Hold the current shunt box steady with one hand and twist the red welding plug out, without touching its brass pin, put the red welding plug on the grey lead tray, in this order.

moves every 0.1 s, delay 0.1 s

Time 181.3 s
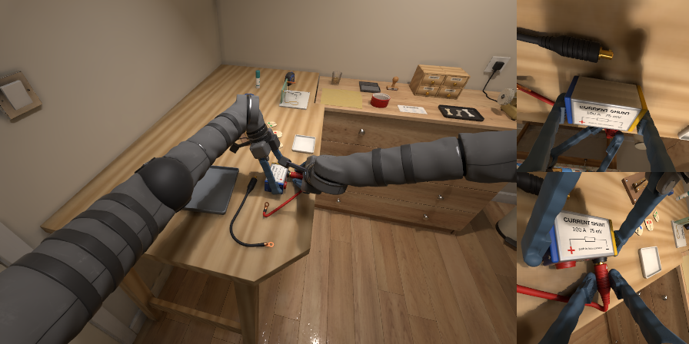C541 R534638395488568572520431569020e606553313 L520639391542590488528499596109e460576323

hold
R500501500499500500503
R500501500493500502500
R500501500486499505500e498485500
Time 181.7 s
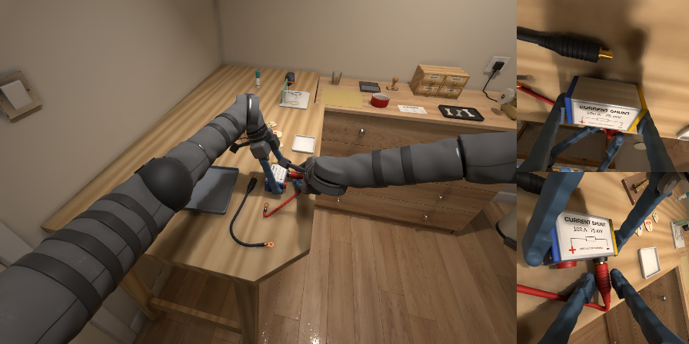C541 R534638395488568572520430569025e606553313 L520639392542590489527499596109e460576322

R500500500480498508500
R499500499478497510500
R499499499478497512500
R499498500479497513500
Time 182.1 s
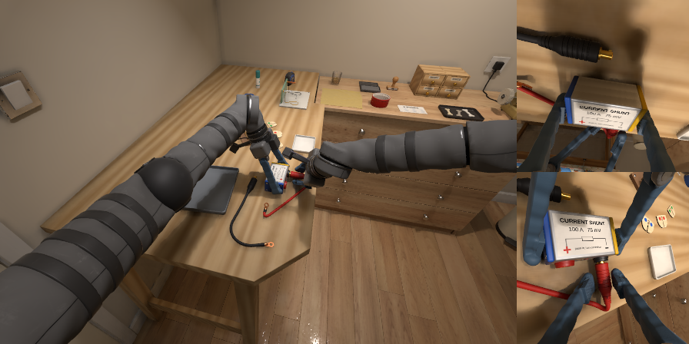C541 R534639395482579558522445581028e605548313 L521639392542590489527499596109e460576322

R498498500479497514500
R498498500479498514500
R498498499479498515500
R498498499479498515500
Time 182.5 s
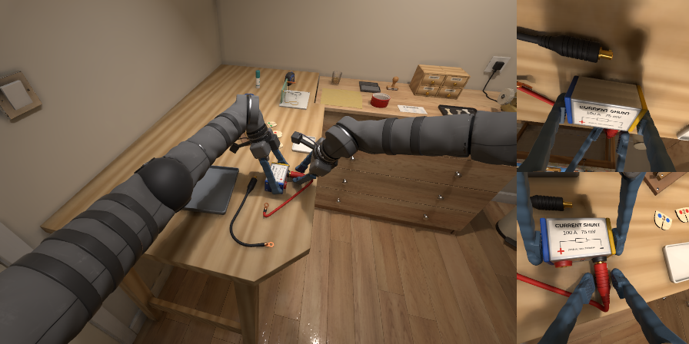C541 R534638395469587538526469591028e606549313 L520639392542590489527499596109e460576322

R498499499480498516500
R497499499481498516500
R498499499481499516500
R499499500482500516500
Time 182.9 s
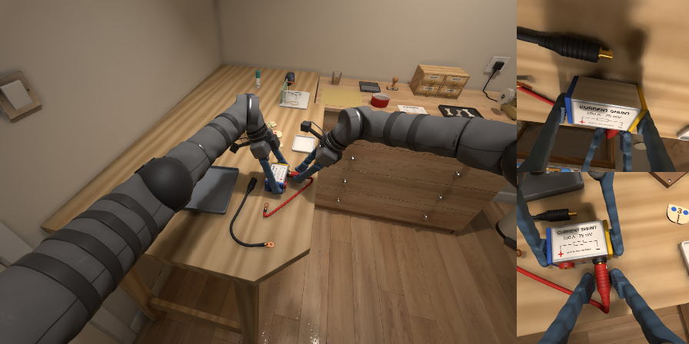C541 R534638395456588520528492596028e603557314 L521639392542590489527499596109e460576322

R498499500483501515500
R499499501484501515500
R499499500485502513500
R499499501487502512500
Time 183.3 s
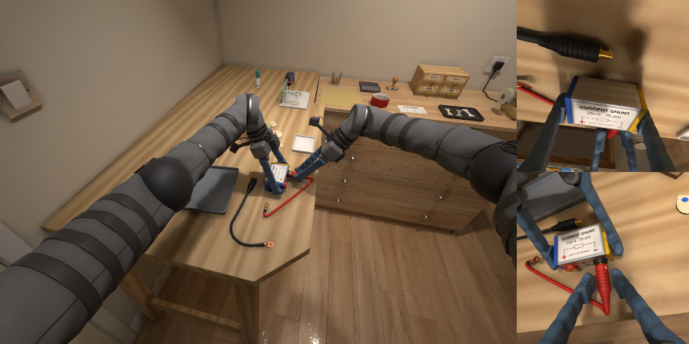C541 R534638395441581503527517595028e596565317 L520639392542590489527499596109e460576322

R499499501488502511500
R499499501490502509500
hold
R499499500497501503500
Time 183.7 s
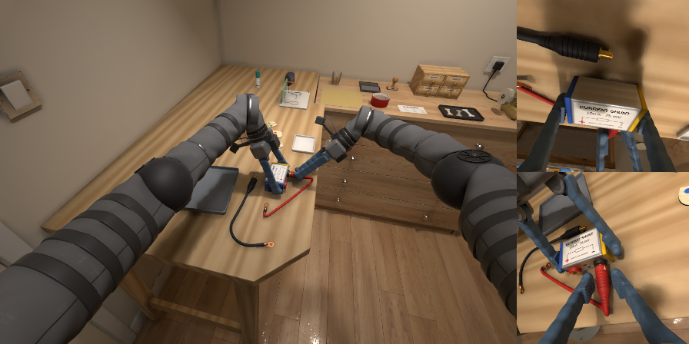C541 R533637395430571492525536590028e585571320 L520639392542590489527499596109e460576322

hold
R500501500500500501472
R500501500500500500500
hold
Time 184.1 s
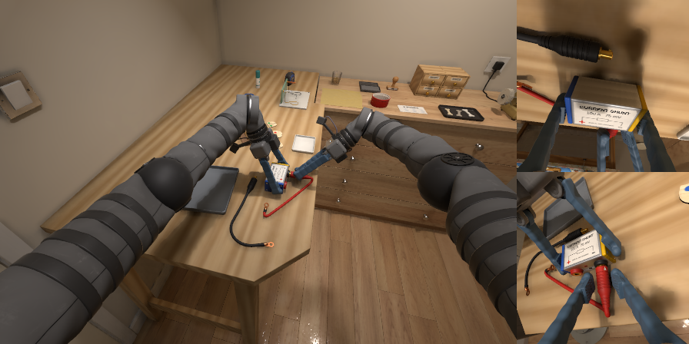C541 R533637395428568490525539589028e582573321 L520639392542590489527499596109e460576322

R500500500
hold
hold
hold
hold
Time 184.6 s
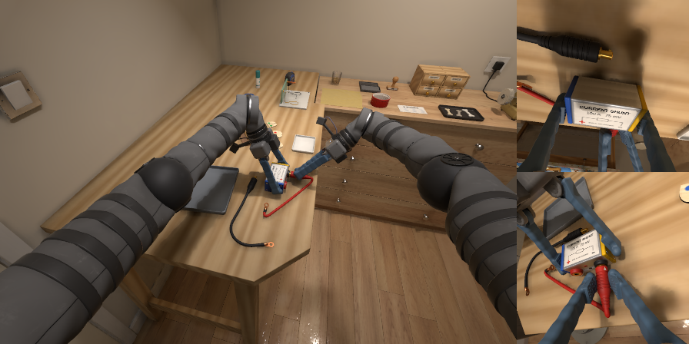C541 R533637395428568490525539589019e582573321 L521639392542590489527499596109e460576322

R501500500502500499500
R501500500505500498500
R501500500508500497500
R501500500511500497500
R501500500513500497500
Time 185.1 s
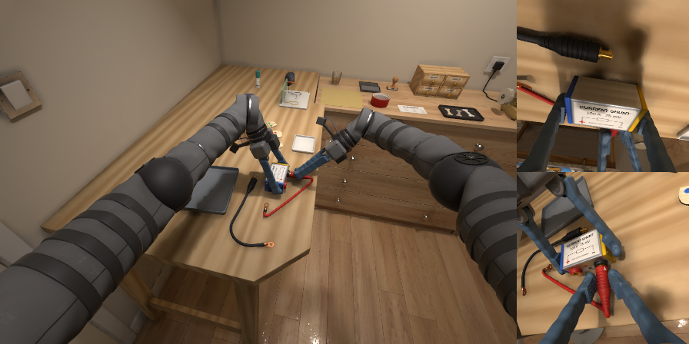C541 R533637395429570493526535590019e588571319 L520639392542590489528499596109e460576322

R501500500514500496500
R501499499516500496500
R501500500518500495500
R501500500520500495500
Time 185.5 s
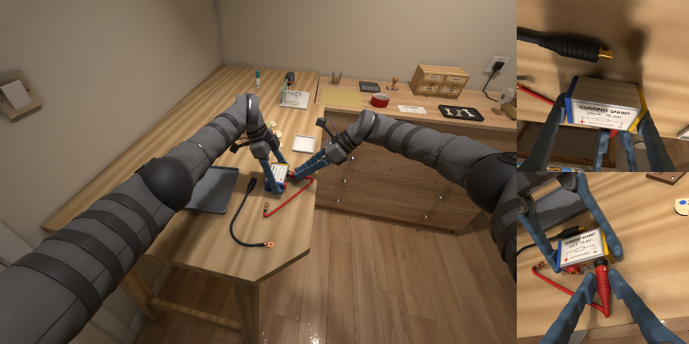C541 R533637395432573504527520594019e600568315 L520639392542590488528499596109e460576322

R501500500521500495500
R501500500522500494500
R501500500522499494500
R501500500522499494500
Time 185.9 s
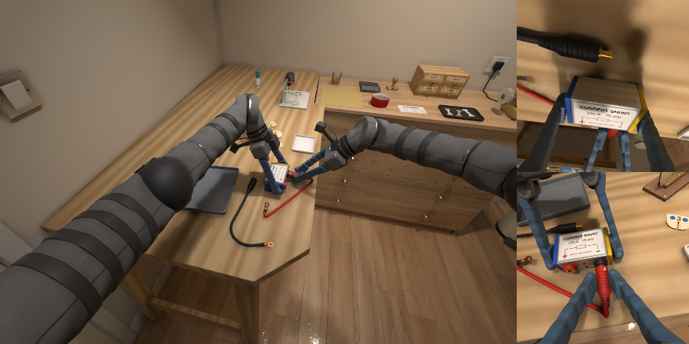C541 R533637395437575521528497596019e610566310 L521639392542590488528499596109e460576322

R501500500523499494500
R501500500523500494500e516488489
R501500500522500494500e512484492
R500500500520499495500e507484496
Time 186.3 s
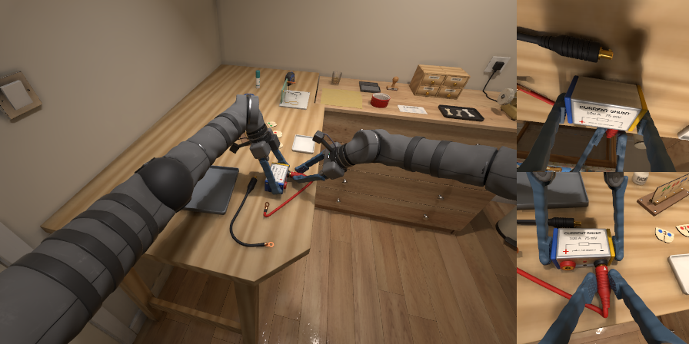C541 R533637395442572539527471592019e617564305 L521639391542590488528499596109e460576323

R500500500516499496500e504486498
R500500500511499498500e502491499
Re501496499
R500500500
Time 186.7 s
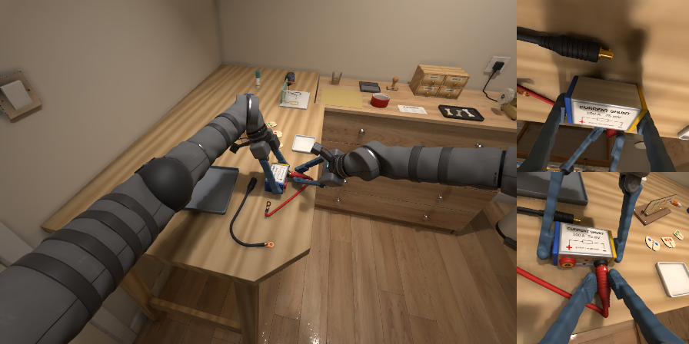C541 R533637395446566552524454585019e619559304 L521639391542590488528499596109e460576323

hold
hold
hold
hold
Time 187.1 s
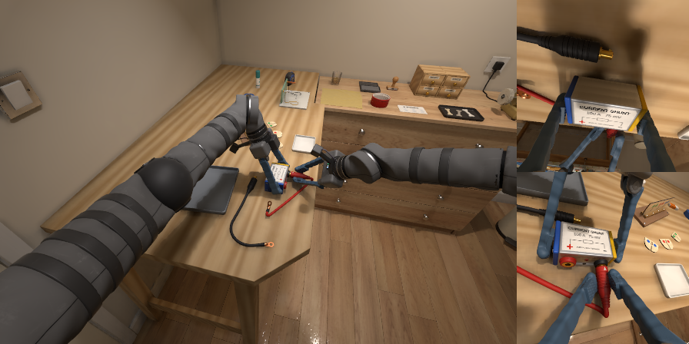C541 R533637395446565553524451584019e619558304 L521639391542590488528499596109e460576323

R501500500503500499500
R502501499507500498500
R503500499509500497500
R505500499507500498500
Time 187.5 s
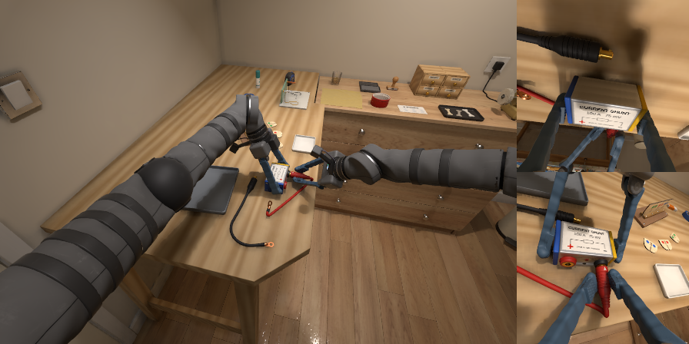C541 R533637395446564555523449582019e619559304 L521639391542590488528499596109e460576322

R506500499
R507500498501500500500
R506500498
R506500498499500500500
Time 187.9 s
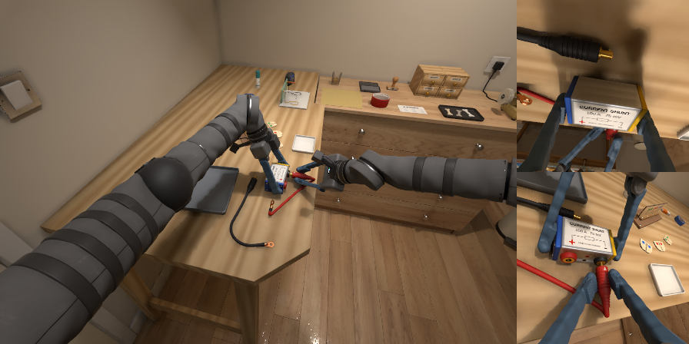C541 R535637394447561559523443579019e622562301 L521639392542590489528499596109e460576322

R506500498
R507501498
R507501498
R507500498e502493499
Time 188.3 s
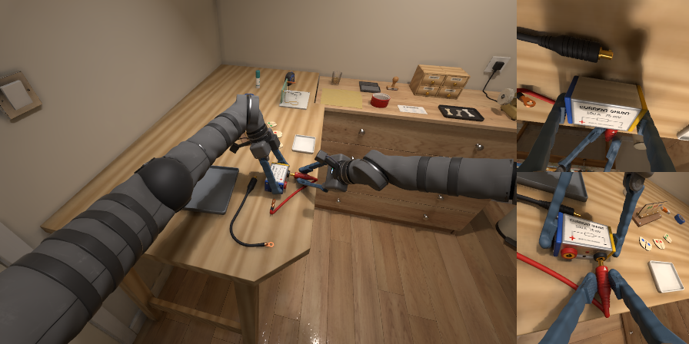C541 R537637394447562558523444580019e623561301 L520639392542590489527499596109e460576322

R505500499e501493499
Re500494500
hold
hold
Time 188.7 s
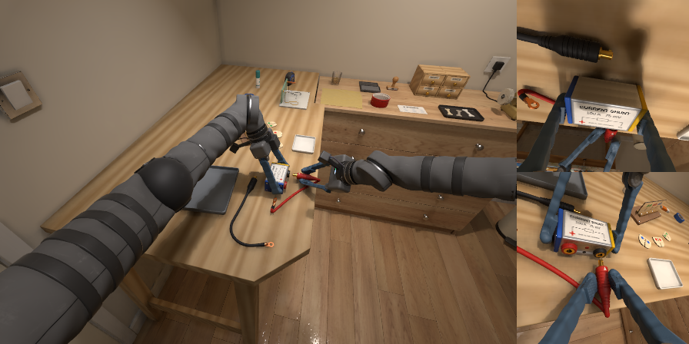C541 R538637393447562558523444580019e623559300 L520639392542590489527499596109e460576322

hold
L500500500500500500515
hold
hold
hold
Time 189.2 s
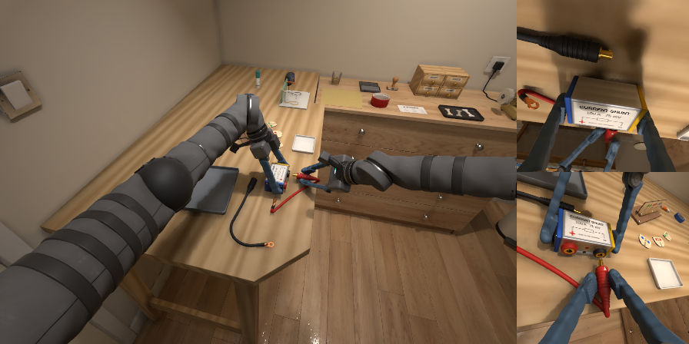C541 R538637393447562558523444580019e623559300 L521639392542590489527499596109e460576322

hold
hold
R500496500499499501500e500495500 L497494500
R500489499497499501500e499487501 L491484501
R500478499493499502500e500482500 L480471501
